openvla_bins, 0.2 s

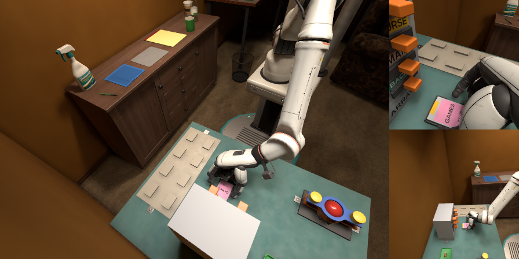R 107 224 712, -16 87 47, -86 -35 36, 43, tips 22 21 177, 22 110 178, 9 61 100, -14 59 86, -31 57 78. Base. Camera 719, -7 -62 -78

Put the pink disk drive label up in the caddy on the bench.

127 124 123 128 128 128 82 128 128 128 127 125 128 128 129 130 127 130 128 128 128 129 128 128 128
